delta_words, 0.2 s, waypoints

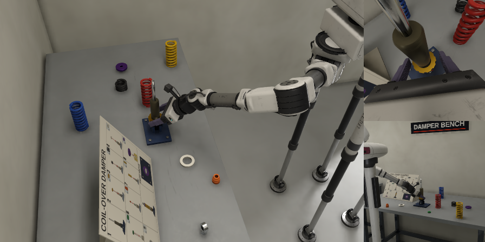R -104 1072 1024, -73 64 23, 30 0 95, 73. Base. Camera 1937, 0 73 68, 100 0 0

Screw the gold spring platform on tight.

R left 1 up 2 near 1 ccw 19
